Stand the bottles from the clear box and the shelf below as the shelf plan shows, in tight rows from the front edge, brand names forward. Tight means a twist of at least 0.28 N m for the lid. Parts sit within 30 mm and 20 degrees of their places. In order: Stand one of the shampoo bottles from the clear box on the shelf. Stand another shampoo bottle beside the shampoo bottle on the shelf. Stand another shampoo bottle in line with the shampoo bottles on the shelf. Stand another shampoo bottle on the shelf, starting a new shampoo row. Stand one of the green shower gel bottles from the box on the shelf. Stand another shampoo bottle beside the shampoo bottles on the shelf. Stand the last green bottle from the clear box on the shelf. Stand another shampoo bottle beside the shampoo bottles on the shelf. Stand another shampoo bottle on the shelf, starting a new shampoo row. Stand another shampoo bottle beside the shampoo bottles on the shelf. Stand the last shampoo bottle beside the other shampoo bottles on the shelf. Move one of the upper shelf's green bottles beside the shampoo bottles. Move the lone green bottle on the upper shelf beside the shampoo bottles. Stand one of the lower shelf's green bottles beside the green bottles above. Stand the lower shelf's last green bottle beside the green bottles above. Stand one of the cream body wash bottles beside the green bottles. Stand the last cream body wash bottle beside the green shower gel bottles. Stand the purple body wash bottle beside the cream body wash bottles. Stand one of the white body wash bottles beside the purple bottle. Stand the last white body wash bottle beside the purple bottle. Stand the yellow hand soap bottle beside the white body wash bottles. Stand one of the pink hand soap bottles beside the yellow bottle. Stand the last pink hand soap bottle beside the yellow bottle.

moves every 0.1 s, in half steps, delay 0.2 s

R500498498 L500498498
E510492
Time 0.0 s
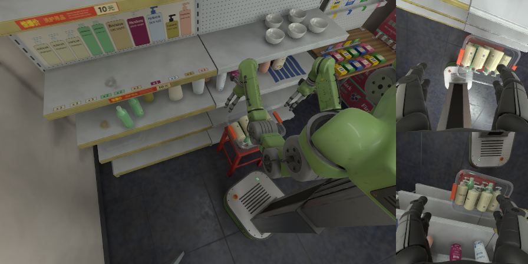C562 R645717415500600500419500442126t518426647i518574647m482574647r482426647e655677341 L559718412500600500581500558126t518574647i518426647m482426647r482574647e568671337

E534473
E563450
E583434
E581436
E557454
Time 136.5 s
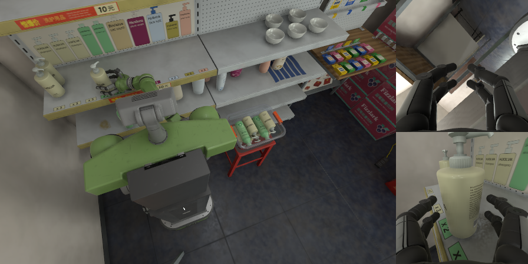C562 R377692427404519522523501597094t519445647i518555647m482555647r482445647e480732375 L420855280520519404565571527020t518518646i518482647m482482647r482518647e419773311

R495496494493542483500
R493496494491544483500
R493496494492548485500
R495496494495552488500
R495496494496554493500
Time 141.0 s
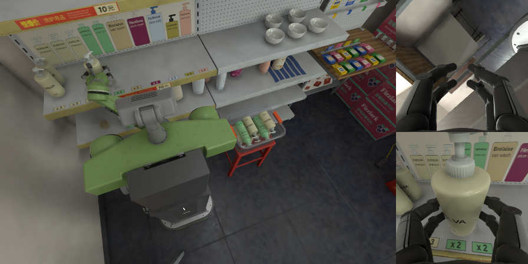C562 R374671426460538583590500543064t519460646i518540646m482540646r482459646e452701363 L420855280520519404565571527020t518518646i518482647m482482647r482518647e419773311

R505480497
hold
hold
B500501500
B497509500
B492523500
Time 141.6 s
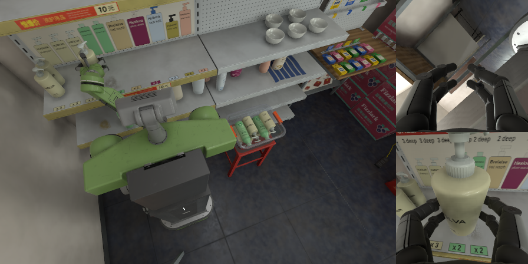C562 R374663426460538583590500544064t519460646i518540646m482540646r482459646e451697363 L420855280520519404565571527020t518518646i518482647m482482647r482518647e419773311

B487536500
B485542500
B486539500
B490527500
hold
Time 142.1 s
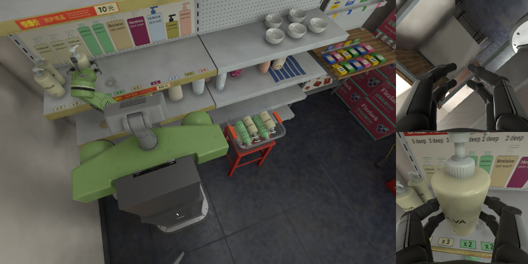C562 R362663416459538583590500544064t519460646i518540646m482540646r482459646e437697352 L407855270520519404566570527020t518518646i518482647m482482647r482518647e405773300

hold
hold
hold
hold
hold
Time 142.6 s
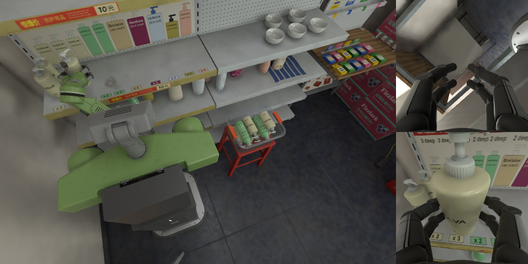C562 R361663415459538583590501543064t519460646i518540646m482540646r482459646e435697350 L405855267520519404565571527020t518518646i518482647m482482647r482518647e403773298

hold
hold
hold
hold
R481512480500490500500
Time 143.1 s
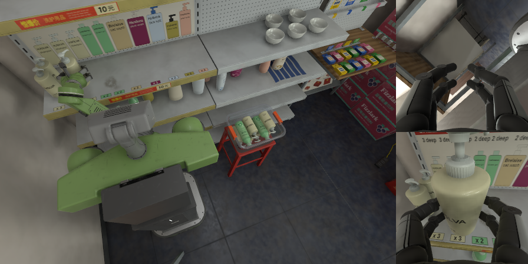C562 R359663413460538583590500544064t519460646i518540646m482540646r482459646e435697350 L404855267520519404565571527020t518518646i518482647m482482647r482518647e403773298

R455528462501478498500
R437546446501468498500
R431552438500464500500
R429558431500460500500
R432554427500460500500
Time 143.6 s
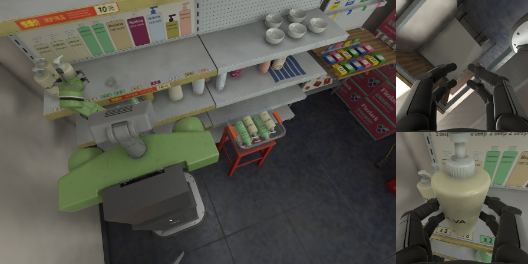C562 R348671405447538575581499558064t519460646i518540646m482540646r482459646e435703348 L404855267520519404565571527020t518518646i518482647m482482647r482518647e403773298

R443546433501466502500
R458536444501474502500
R479518467499484502500
R496504486
hold
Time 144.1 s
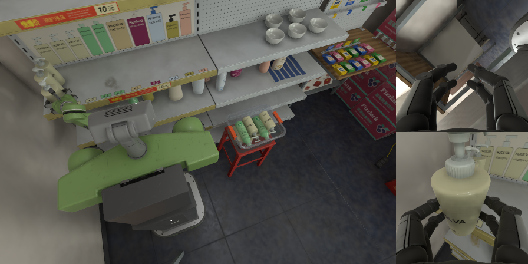C562 R332684389427538557561499579064t519460646i518539646m482540646r482459646e436710345 L404855267520519404565571527020t518518646i518482647m482482647r482518647e403773298

hold
hold
hold
R491500508
R480504517
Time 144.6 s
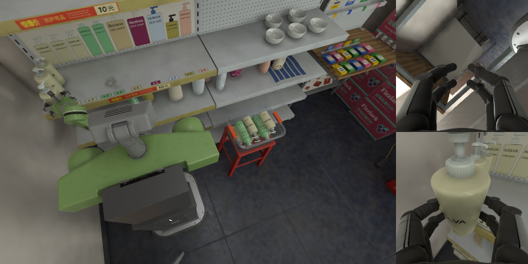C562 R331684388426538556560500580064t519460646i518540646m482540646r482459646e436710345 L404855267520519404565571527020t518518646i518482647m482482647r482518647e403773298

R467508526
R462510530500498500500
R459512534
R459510532500498500500
R465506527
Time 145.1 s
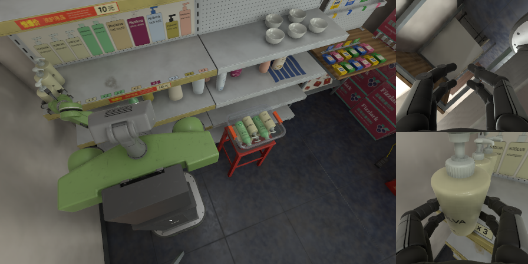C562 R322688395426539555560499580064t519460646i518540646m482540646r482459646e431707349 L404855267520519404565571527020t518518646i518482647m482482647r482518647e403773298

R472504523
R480504517
R486504512
R494506505
R502506501
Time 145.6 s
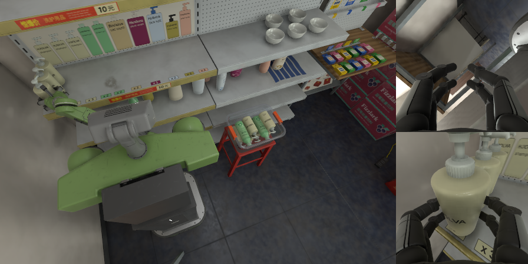C562 R314691401426539555560499580064t519460646i518540646m482540646r482459646e426704352 L404855267520519404565571527020t518518646i518482647m482482647r482518647e403773298

hold
hold
hold
R502500499t499518497i501473494m501472494r501528494
Rt500506499i500490499m500490499r500510499
Rt500499500i500501500m500501500r500499500
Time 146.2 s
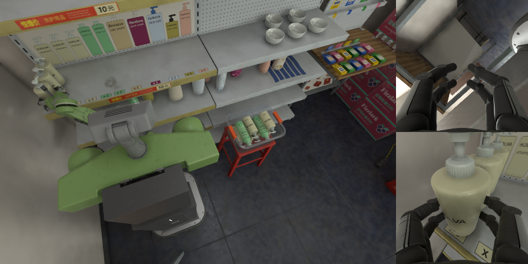C562 R314692402426538555559500580064t519460646i518540646m482540646r482459646e426704352 L404855267520519404565571527020t518518646i518482647m482482647r482518647e403773298

Rt500499500i500501500m500501500r500499500
Rt500499500i500501500m500501500r500499500
Rt500498500i500501500m500502500r500498500
Rt500497500i500503500m500503500r500496500
Rt500497500i500503500m500503500r500497500
Rr500499500
hold
R505498497
